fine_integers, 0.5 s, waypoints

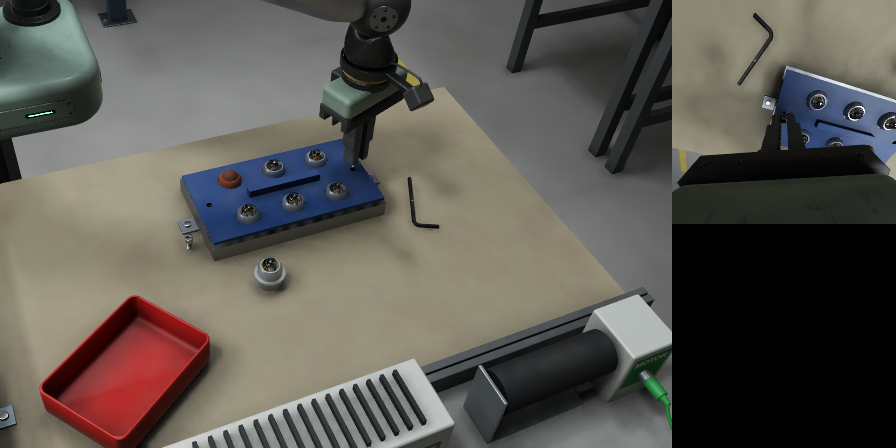R 458 477 61, 0 0 -100, 36 -93 0, 8. Camera 1154 51 751, -60 36 -71, 42 90 9
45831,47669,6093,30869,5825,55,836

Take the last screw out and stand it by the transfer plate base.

42398,52027,6087,29988,-9381,-18,0
